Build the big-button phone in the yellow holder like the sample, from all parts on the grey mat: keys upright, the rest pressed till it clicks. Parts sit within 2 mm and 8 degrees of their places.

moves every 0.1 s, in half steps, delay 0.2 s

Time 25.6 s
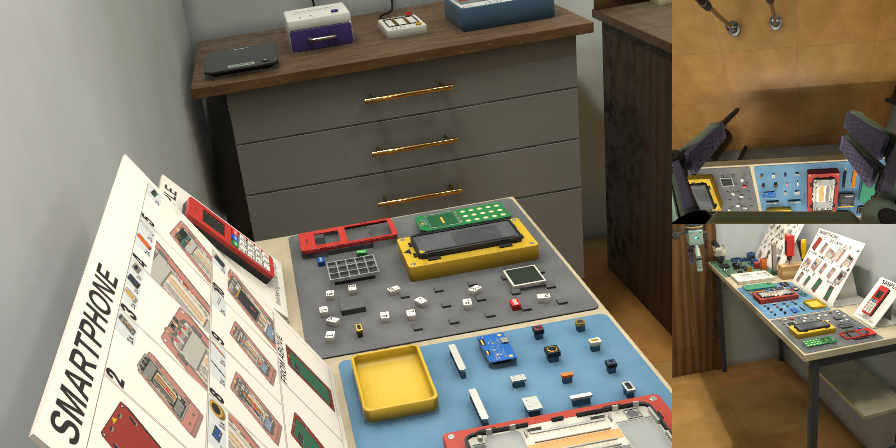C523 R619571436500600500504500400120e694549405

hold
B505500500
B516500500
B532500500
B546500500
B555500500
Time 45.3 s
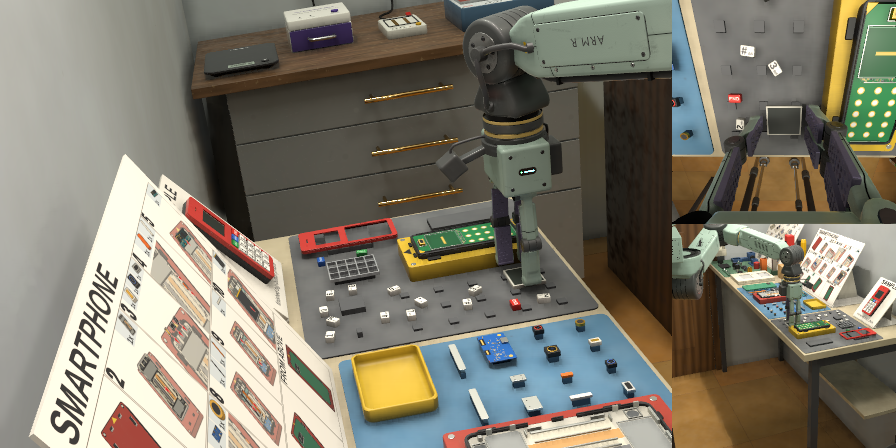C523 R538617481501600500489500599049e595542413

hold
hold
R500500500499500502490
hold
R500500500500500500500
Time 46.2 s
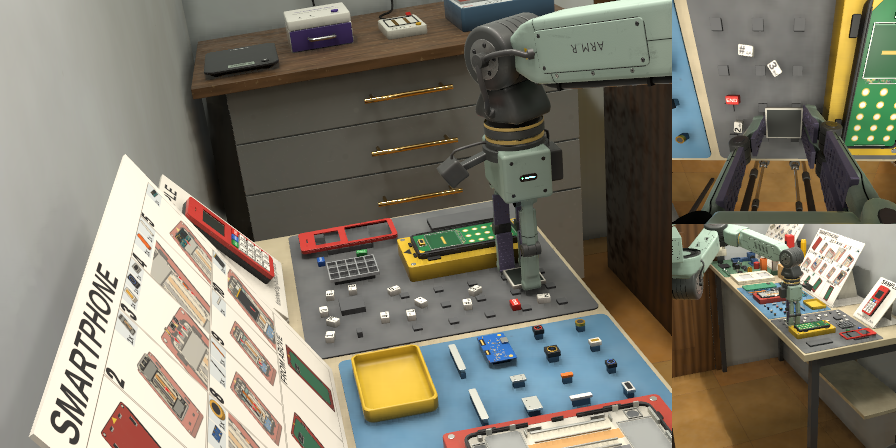C523 R538618481500600500489500599041e595543413

R496470505
R478462521
R457466540
R435480561
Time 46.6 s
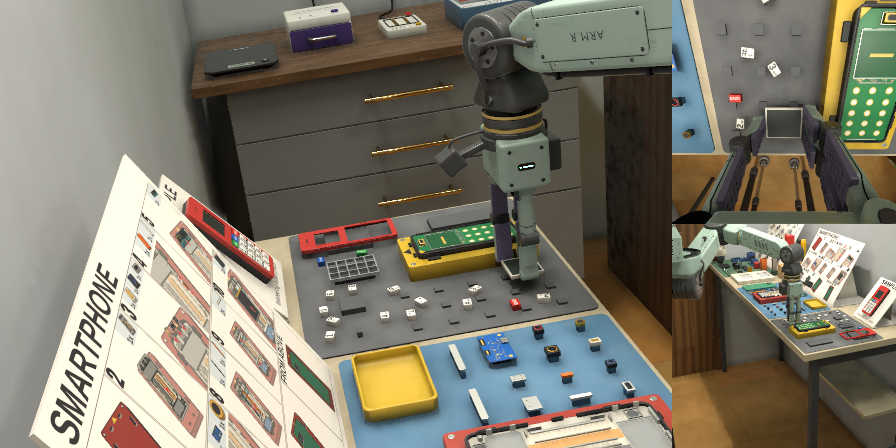C523 R536613483500600500489500599041e594540415

R424492572
R425500570
R441502557
R465500533
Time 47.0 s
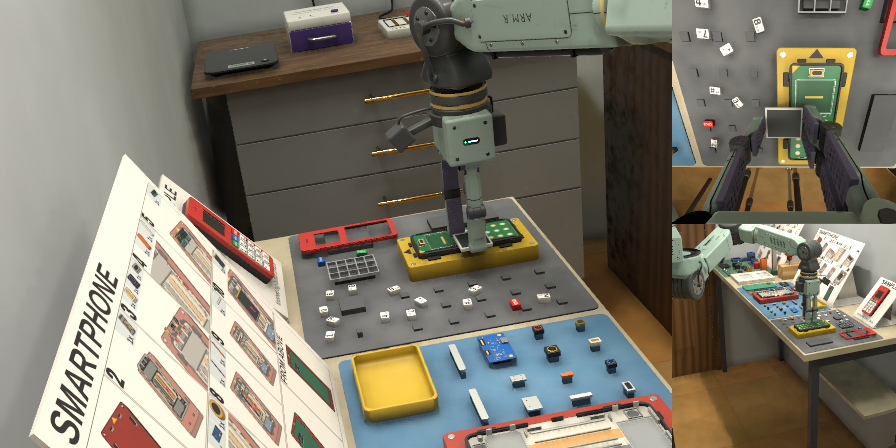C523 R521610497501600500489500599041e577540427

R487500513
hold
hold
hold
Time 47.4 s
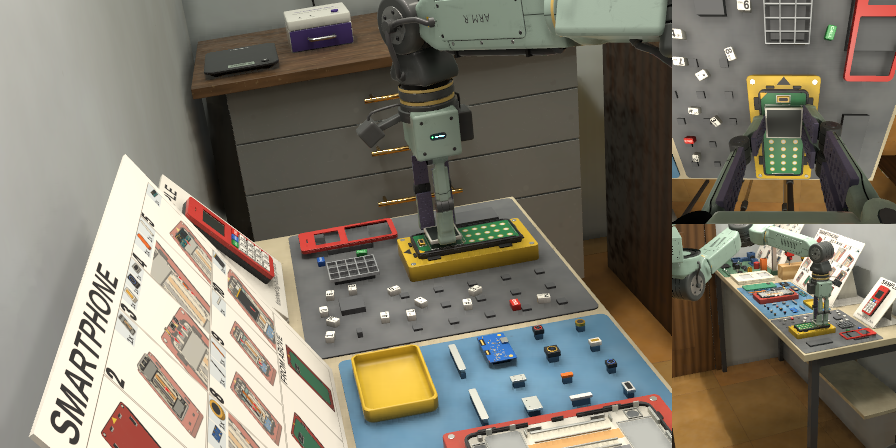C523 R517610501501600500489500599041e573540431

R500502497502500501500
R501506498
R500506500
R500506500
hold
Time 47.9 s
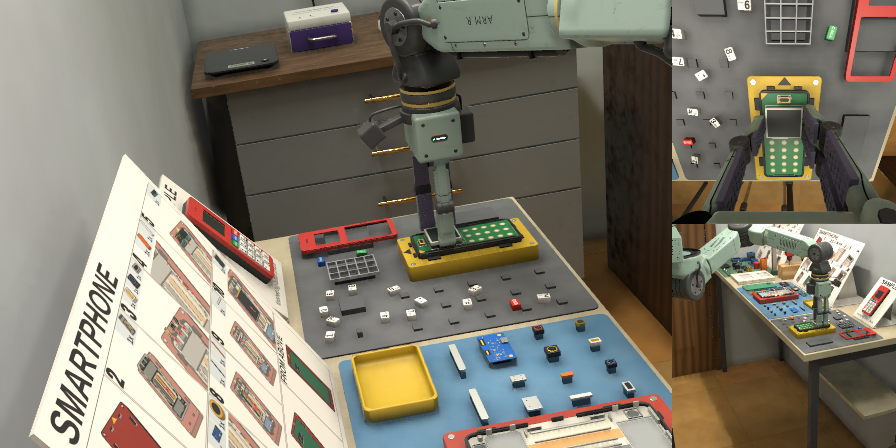C523 R517611501500600501489499599041e573541430

hold
hold
hold
R500500500500500500504
hold
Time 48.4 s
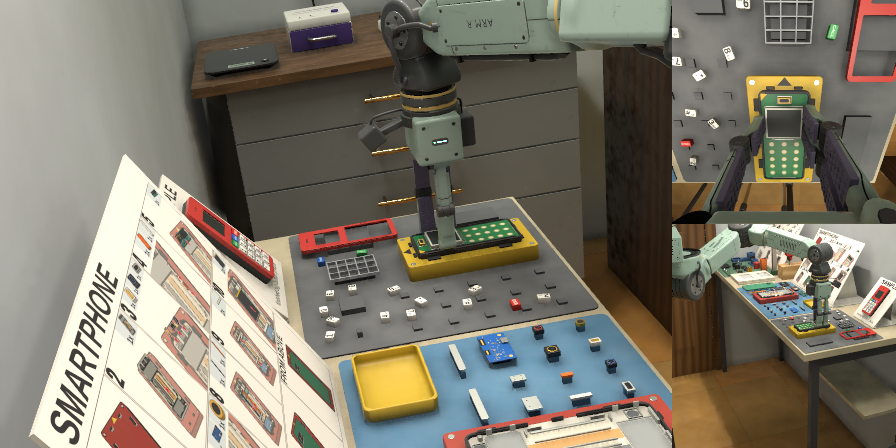C523 R517612501500600500489500599041e573541430

hold
R500492500
R501486496
R503488471
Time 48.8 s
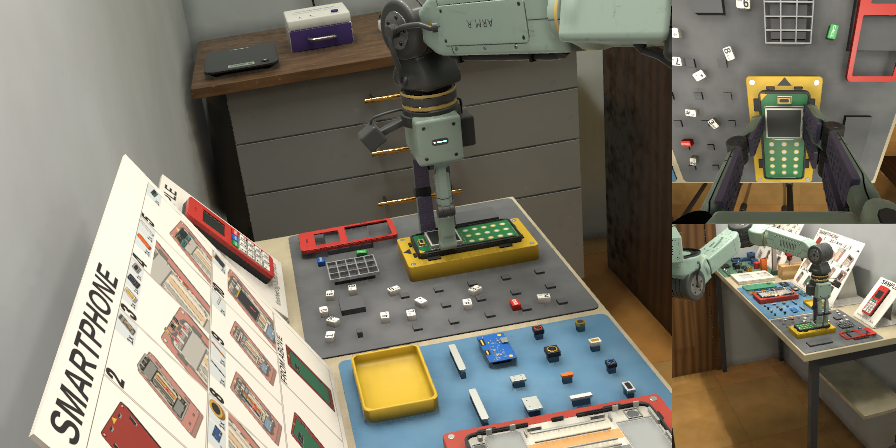C523 R517611501500600501489499599045e573541430

R505496450
R504504460
R503508487
R500512500
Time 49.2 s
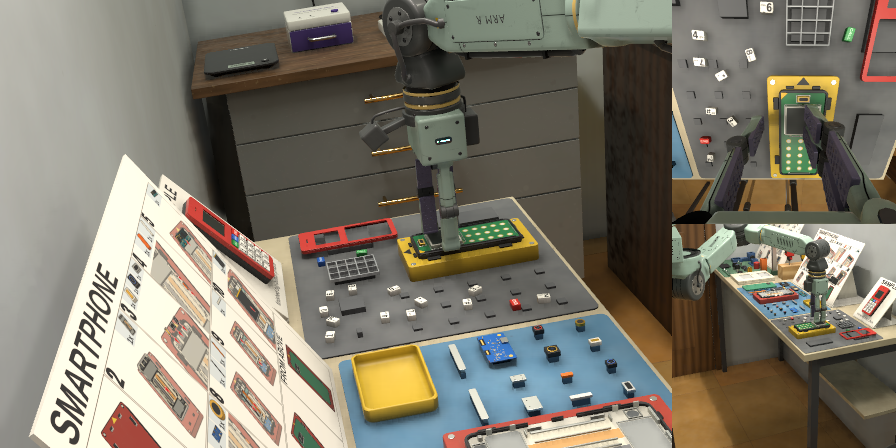C523 R518610494500600501489499599045e578541426

R500512500
hold
hold
R501496498498500499511
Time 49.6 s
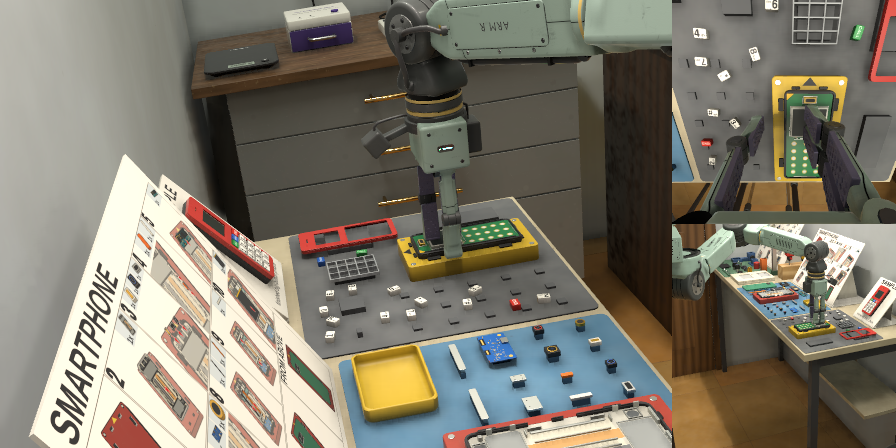C523 R518611494500600501489499599045e578541426

R496486499
R469480506
R440484513
R416494517
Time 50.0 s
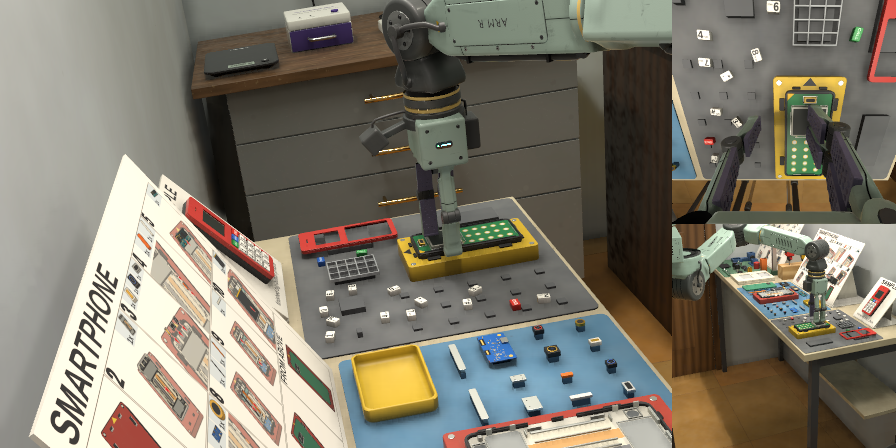C523 R514608495500600500489500599057e576541427

R405500518
R411512518
R423524515
R454530509
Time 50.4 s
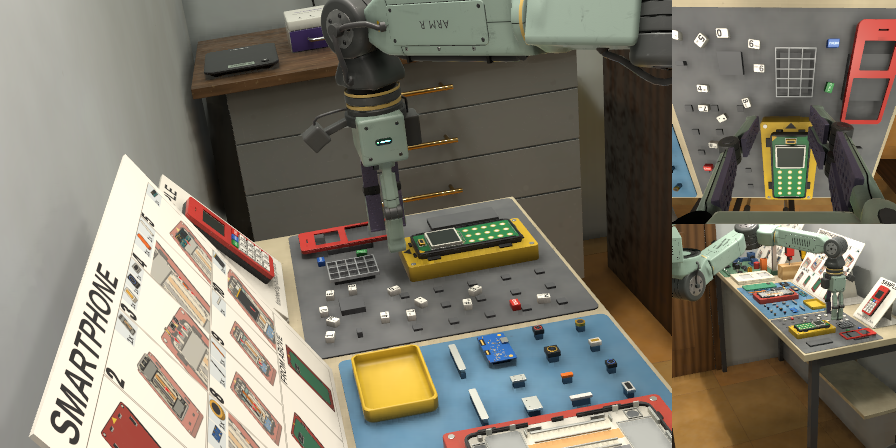C523 R497609498501600501489500599057e565544439

R482528503
R498518499
R501506498
hold
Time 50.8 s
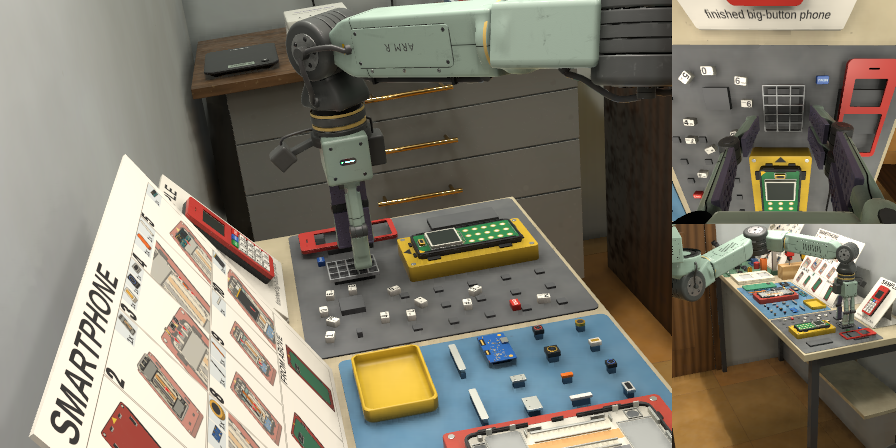C523 R491614499501600500489500599057e561548442

hold
R500506500
R499514502
R499518502
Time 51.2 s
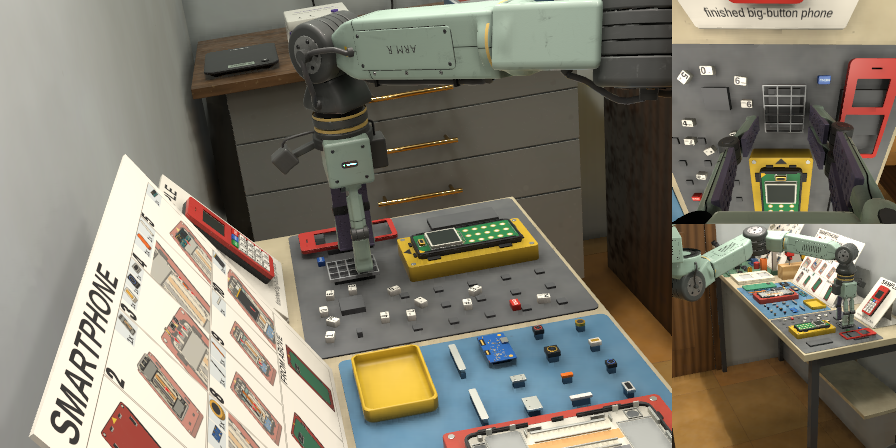C523 R491615499500600500489500599057e561548442

R500514500
R501508498
hold
hold
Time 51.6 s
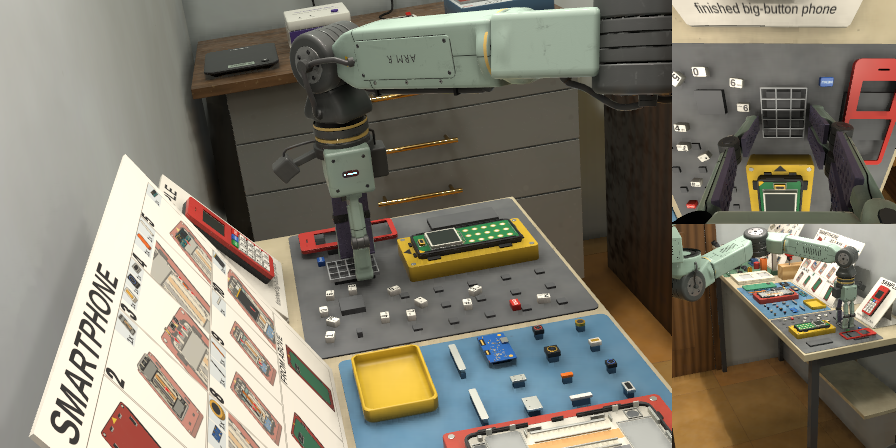C523 R491617499500600500489500599057e561549442

hold
hold
R500500500500502500490
hold
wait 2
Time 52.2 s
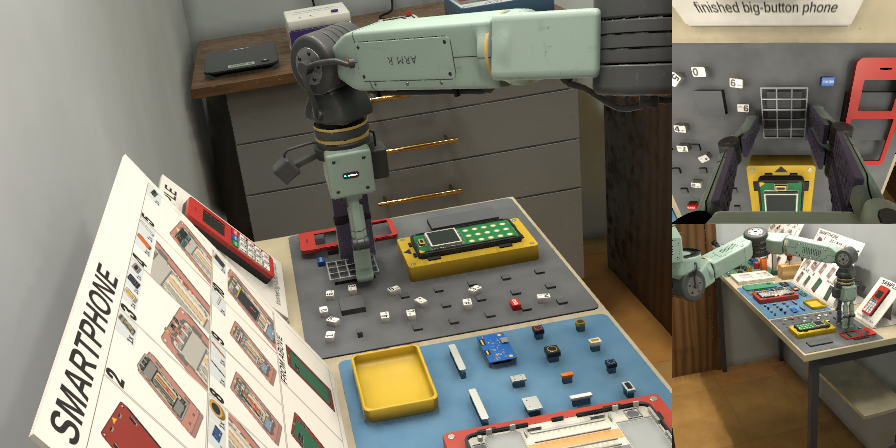C523 R491617499500600500490500599049e561549442

hold
hold
R500488500
R502472501
R509458502
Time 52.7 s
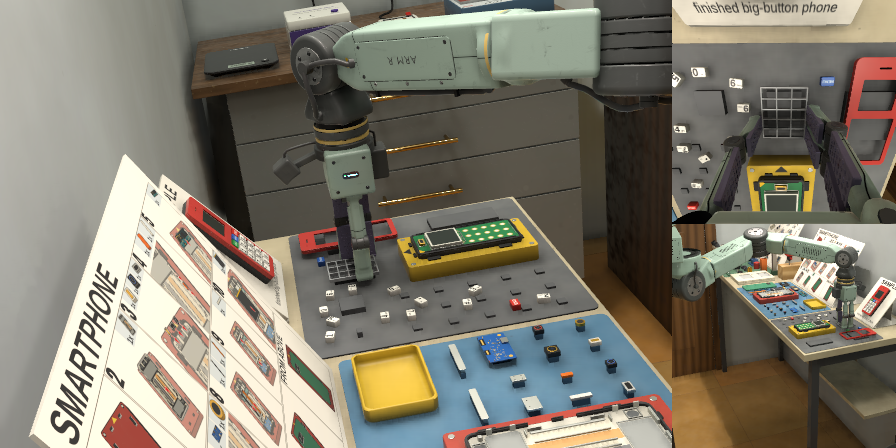C523 R491616499500600500490500599049e561549442

R523456503
R553468504
R582484507
R598494510
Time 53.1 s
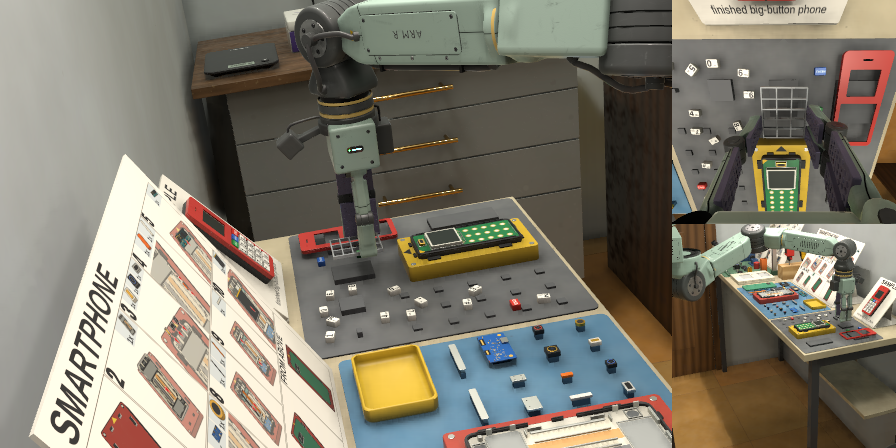C523 R499608500500600500490500599049e564544440

R601500512e542486457
R602500511e540492460
R601502509e534516458
R593504509e527522463
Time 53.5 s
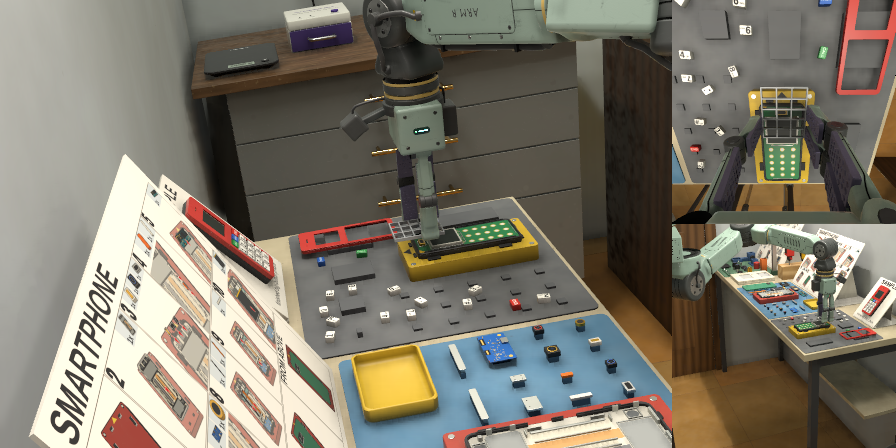C523 R517608502499600500490500599049e574540431

R576508508
R546512507
R519514502
R503510500
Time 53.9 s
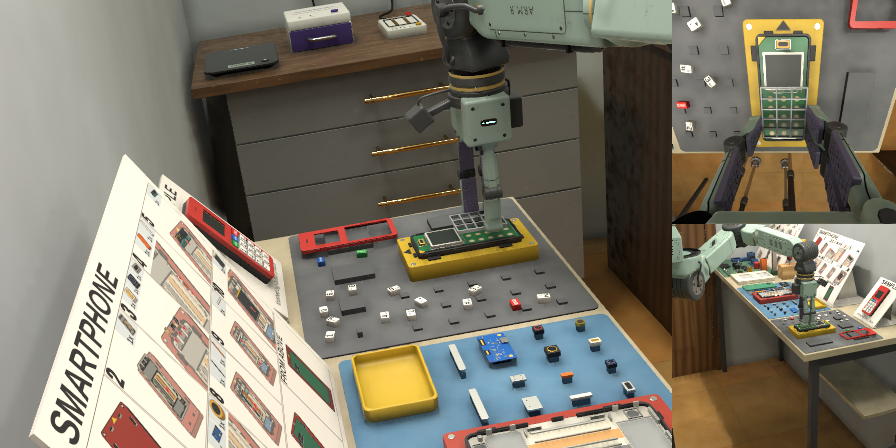C523 R533609503499600500490500599049e578542425

hold
hold
R500502500500498500500
R500506500
R501506498
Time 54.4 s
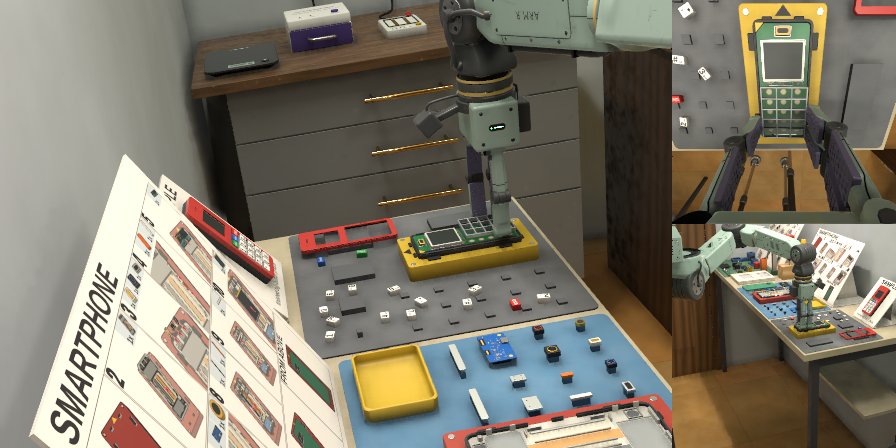C523 R534610503500600500490500599049e578543425

R501506498
hold
hold
hold
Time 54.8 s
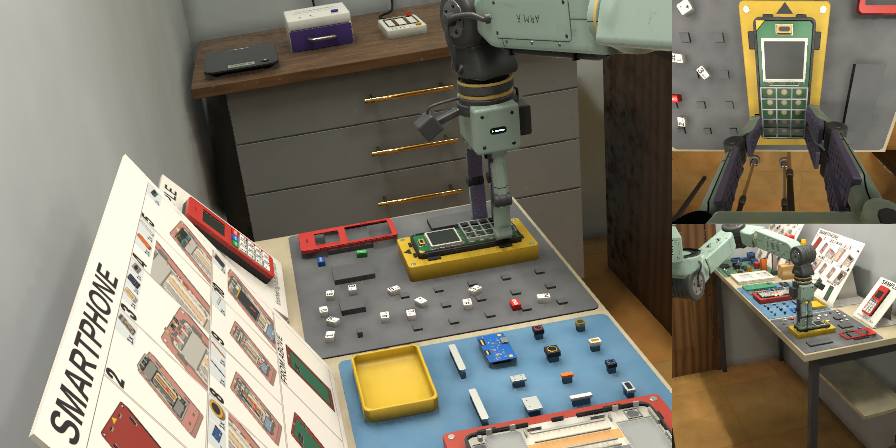C523 R534612503500600500489500599049e578543424

R500500500500500500504
hold
R500496500
R500488500
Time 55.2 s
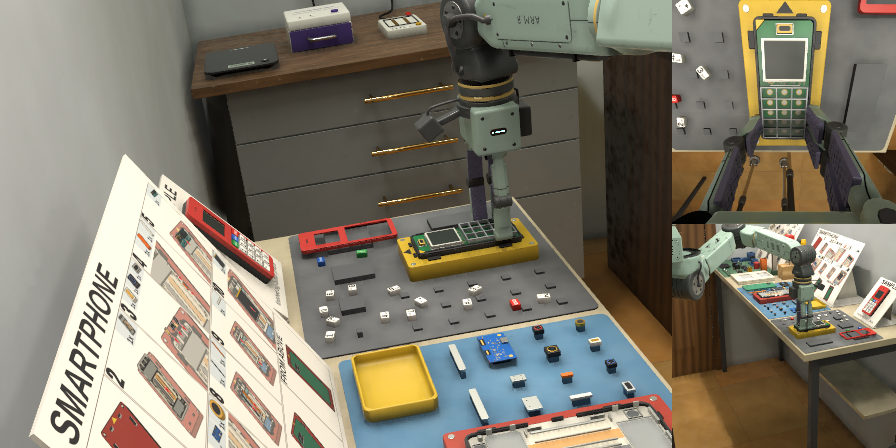C523 R534612503500600500489500599053e578543424

R495486483
R489492450
R489500444
R494506467
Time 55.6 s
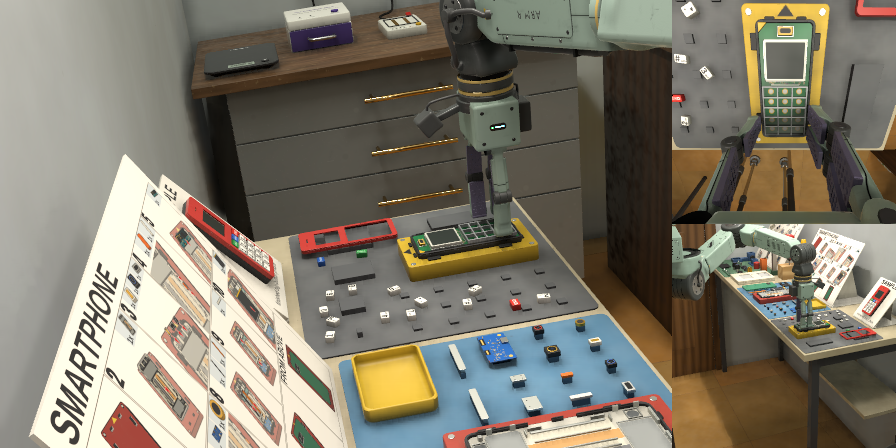C523 R533610501500600500489500599053e581543422

R496510492
R499512502
R500510500
hold
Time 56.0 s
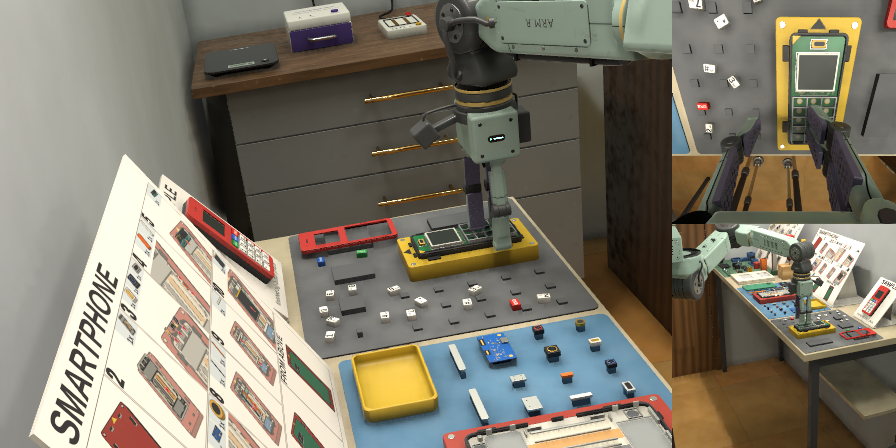C523 R532611494500600500489500599053e583544420

hold
R500494500498500499462
R499484502497504500500
R491480505499524502500
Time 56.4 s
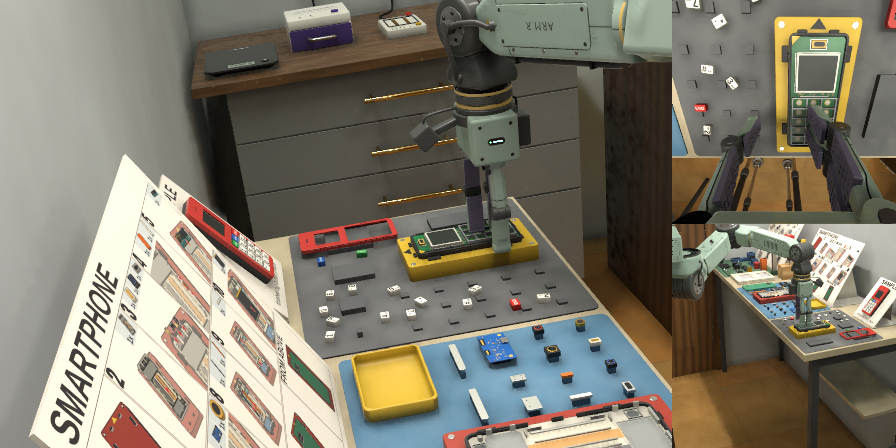C523 R532611494500600501489499599053e583544420

R481484508500550500500
R469494513500580500500
R461500517500600500500
R455500520500610500500
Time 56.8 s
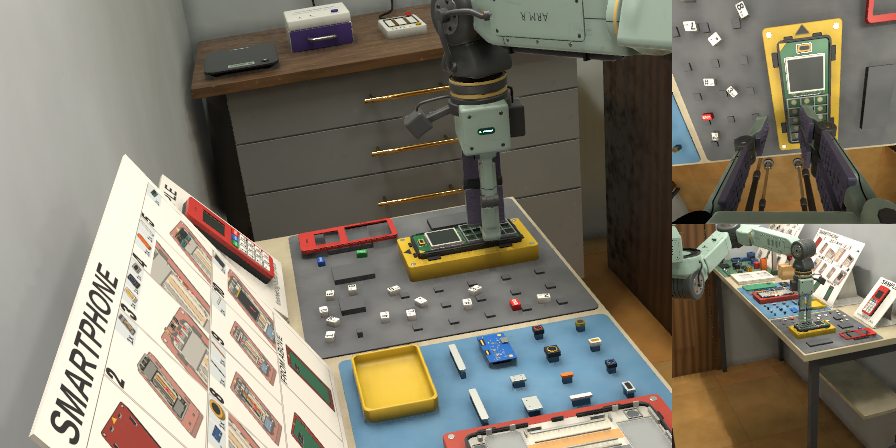C523 R528608496500600500523500597021e580545422

R454500519499616502500
R454500519499616502500
R454500519500614500500
R454500519499616502500
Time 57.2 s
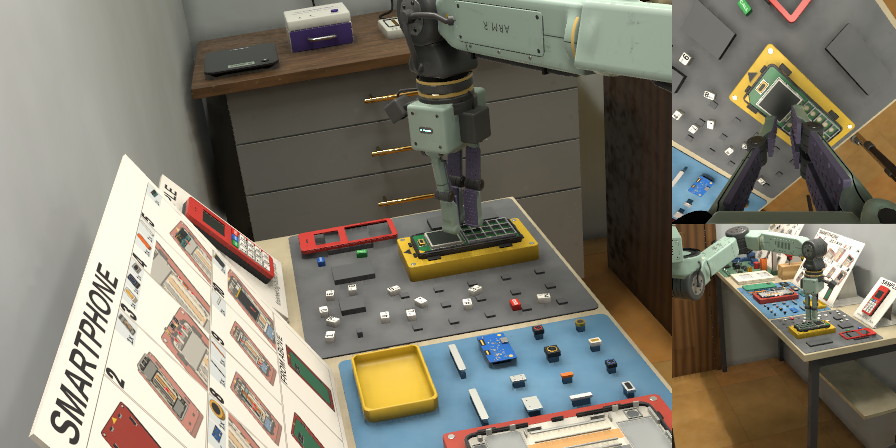C523 R520608500500600500581500559015e572551427

R456500519499614502500
R455500520499616502500
R454500519500614500500
R454502519500616500500
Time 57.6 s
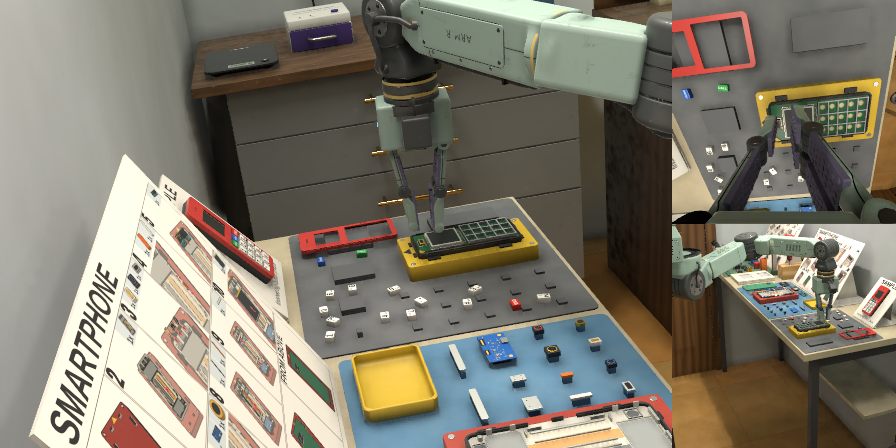C523 R510608504500600500598500479015e565555434

R455500517499616502500
R456500519499614502500
R456502519500612500500
R463514517500592500500
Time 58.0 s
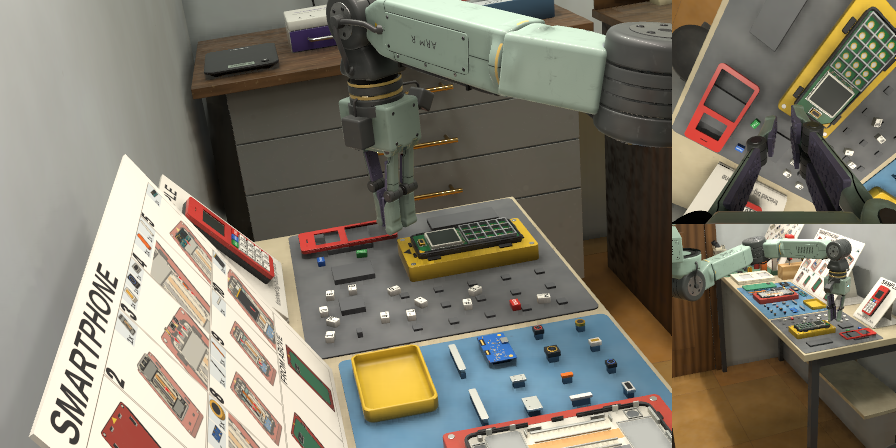C523 R500608508500600500550500413015e559558442

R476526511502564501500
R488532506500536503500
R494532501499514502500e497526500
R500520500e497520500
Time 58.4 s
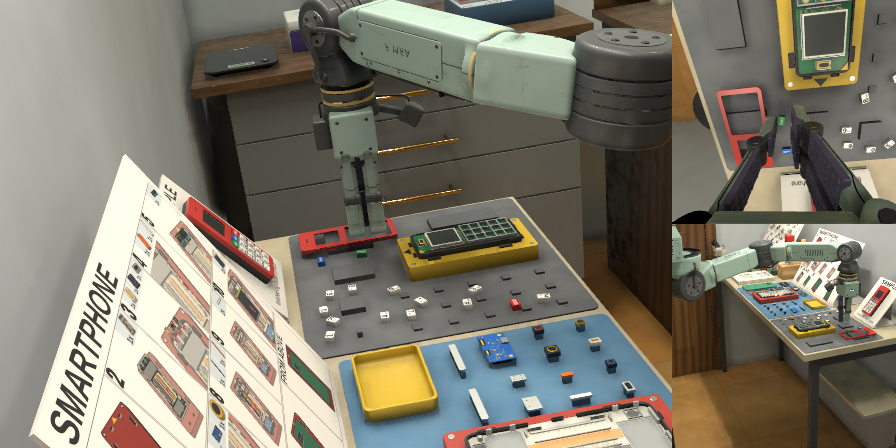C523 R494612511500600500493500400015e556561446

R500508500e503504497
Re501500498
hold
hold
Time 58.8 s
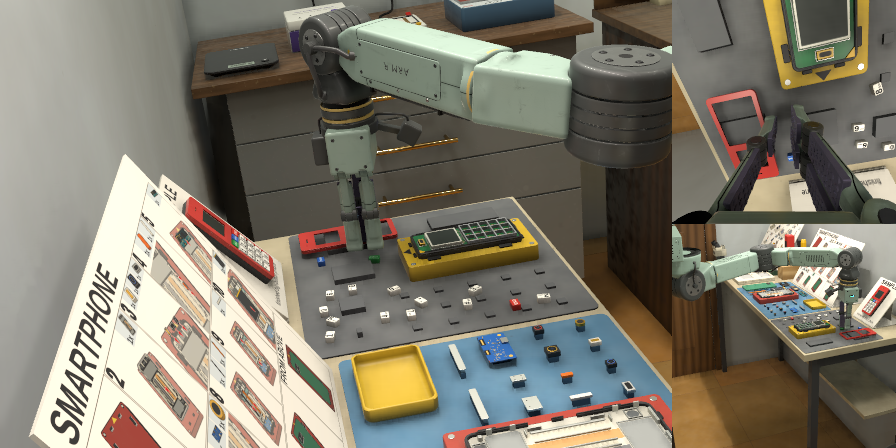C523 R493615511500600500490500400015e556563446

R500488500500500500518
R500474500500498500500
R500466500500488500500
R501466498500472500500
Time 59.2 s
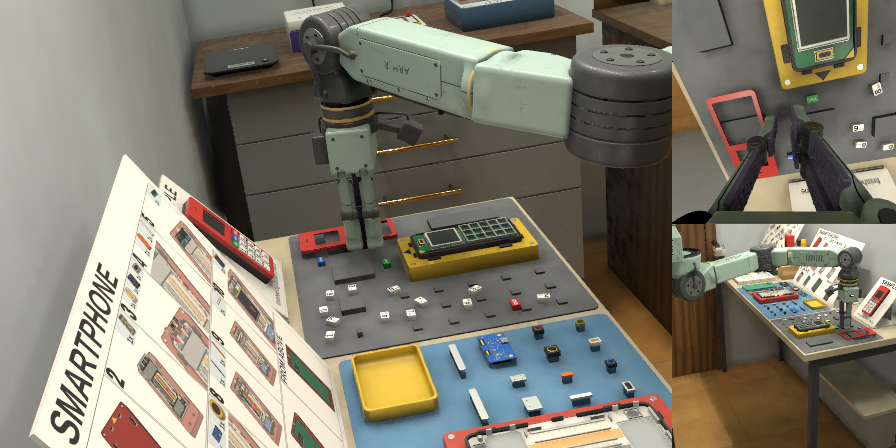C523 R493613511500600500490500400017e556562446

R501478496500442500500
R503492493502416501500
R503500493500400500500
R503500493500396500500
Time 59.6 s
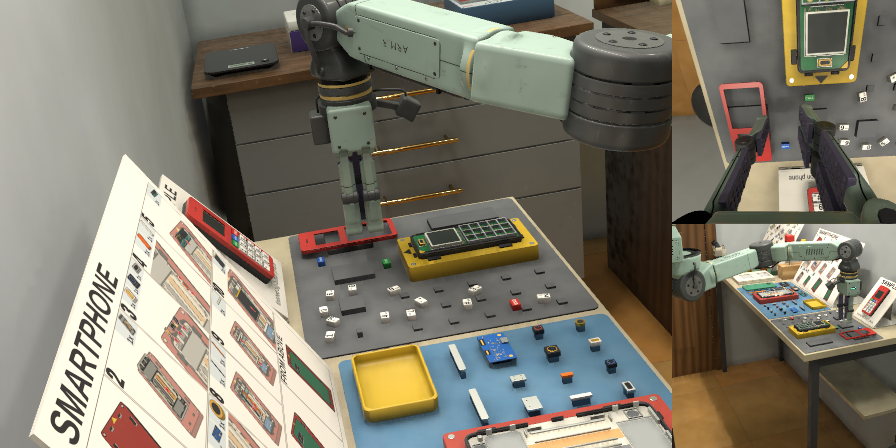C523 R494608510500600500529500404033e557559446

R503500493500392500500
R505500491500390500500
R505500491500390500500
R503500493502390501500
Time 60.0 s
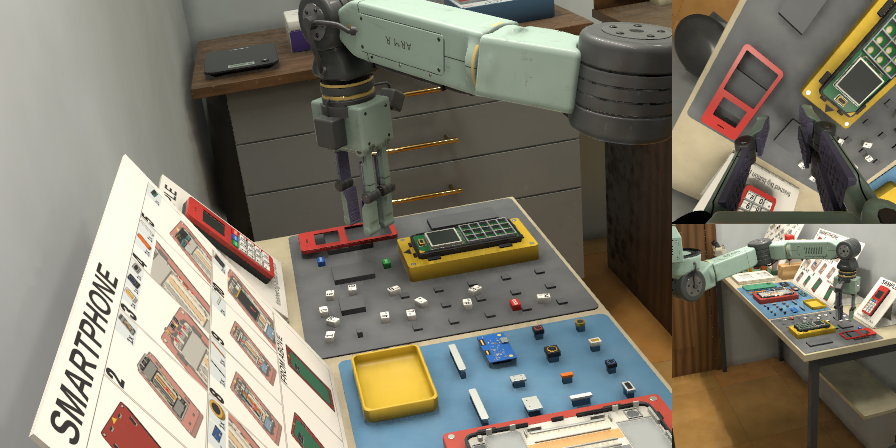C523 R494608509500600500582500443033e558557445

R503500493502394501500
R505500491500394500500
R506500492501394498500
R505500494500394500500
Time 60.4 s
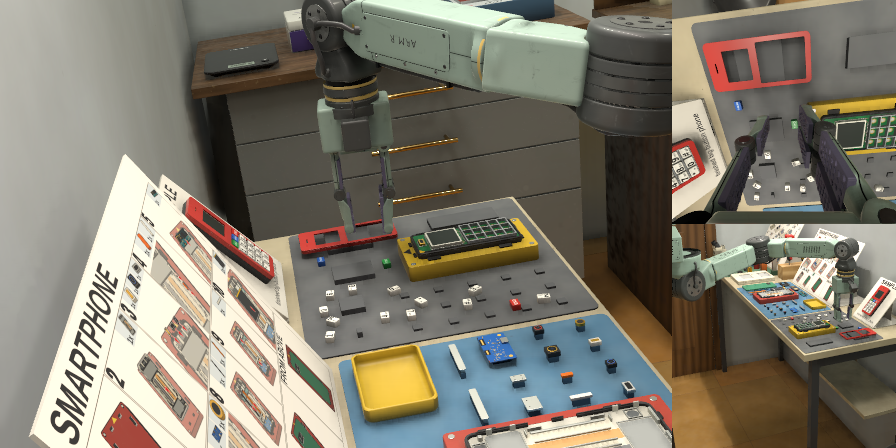C523 R495608507500600500598500519033e559555443

R503500493500392500500
R503500493500390500500
R505500491502392501500
R503502493502398501500
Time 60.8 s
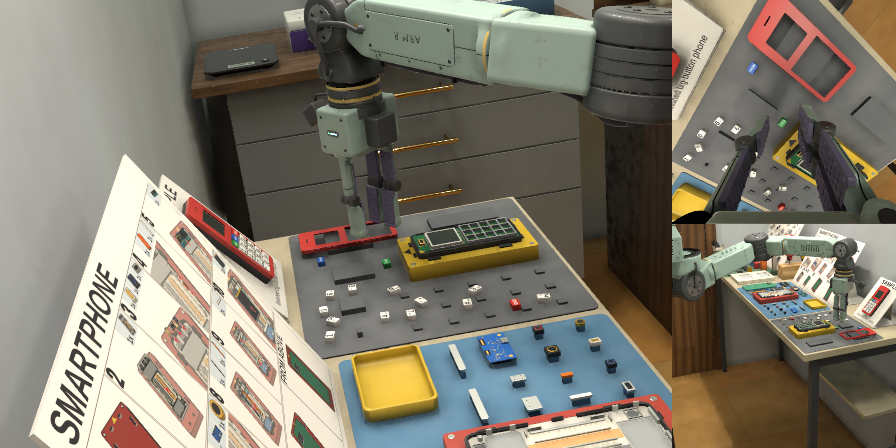C523 R496608505500600500548500588033e560553442

R502514494500418500500
R501528496500444500500
R501534498500472500500
R501530498
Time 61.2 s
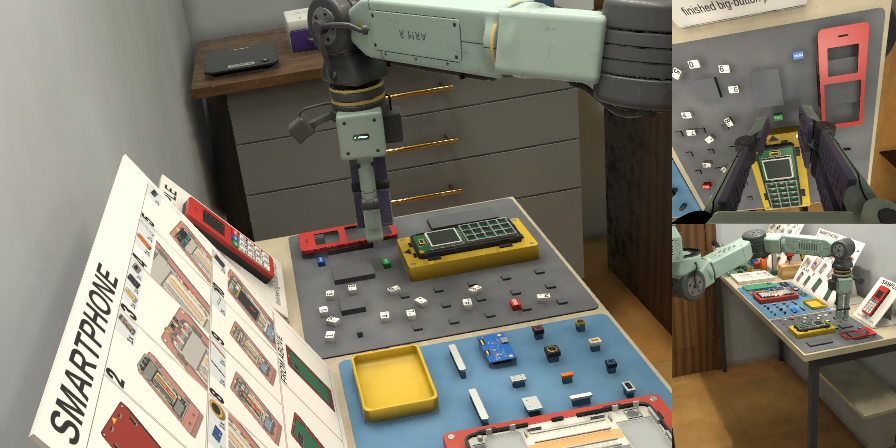C523 R497610504500600500494500600033e562551440

R500518500
hold
hold
hold
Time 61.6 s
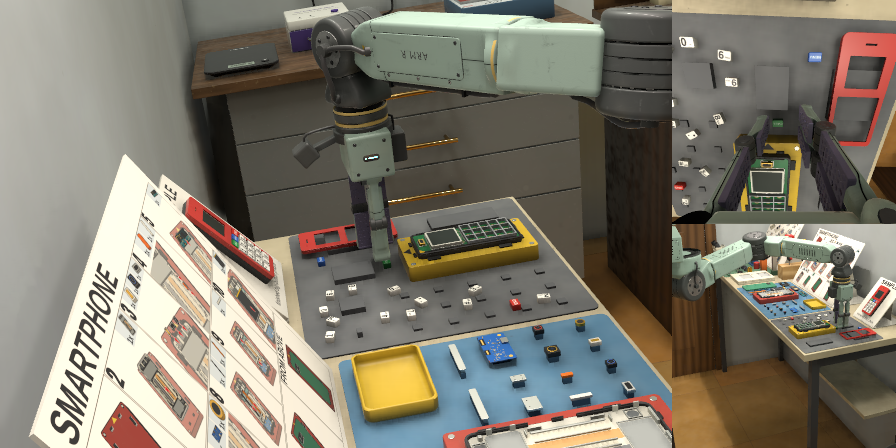C523 R497615504500600500486500599033e561553440

R500508500
R500514500
R500516500
R500514500
hold
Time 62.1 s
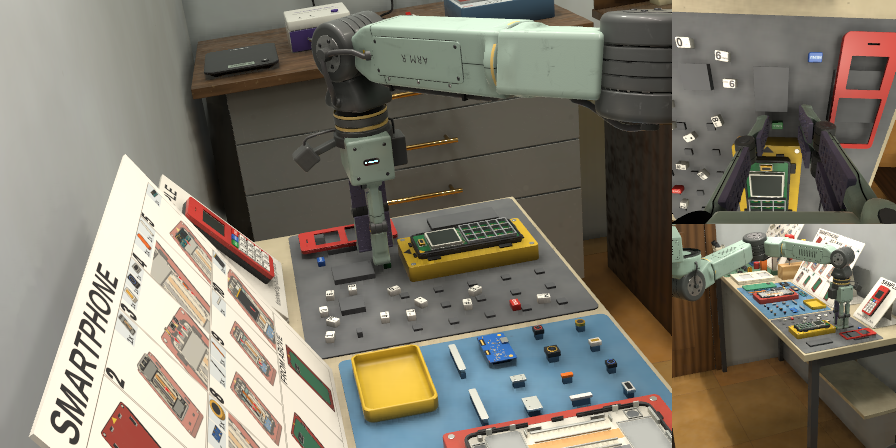C523 R497617504500600500486500599033e561554440

hold
hold
hold
hold
R500500500500500500478
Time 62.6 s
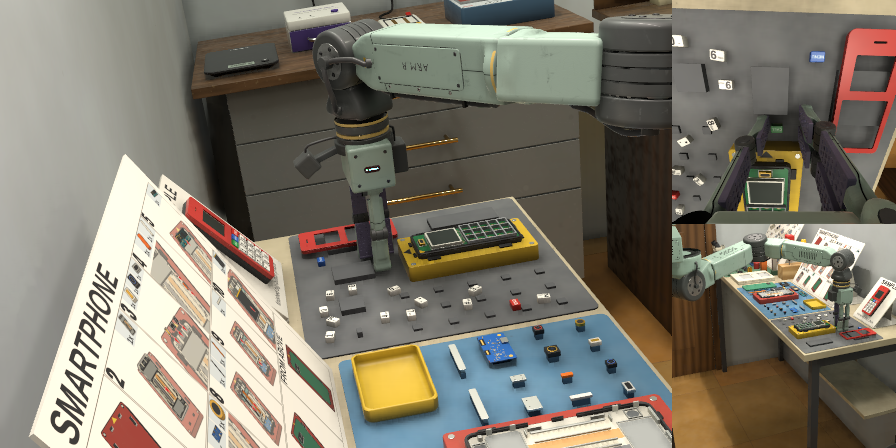C523 R497618504500600500486500599033e561555440

hold
hold
hold
hold
hold
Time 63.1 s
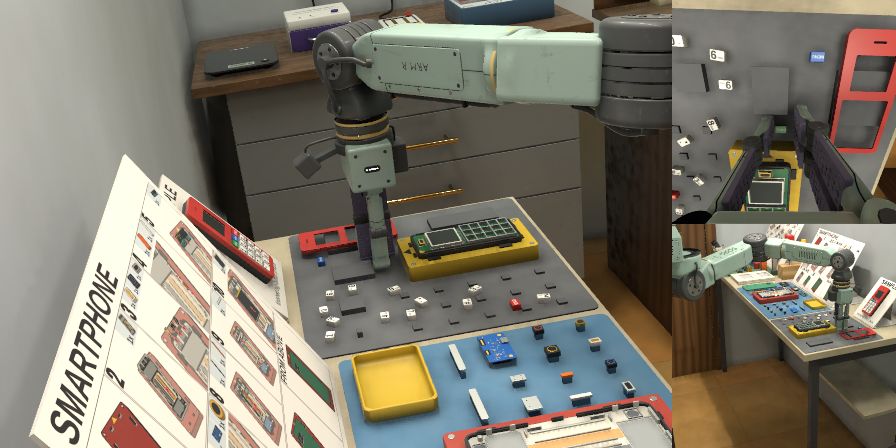C523 R497618504500600500486500599014e561555440

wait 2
R500484500
R501468498
R504452498500508500500
R508448499500522500500e503488500
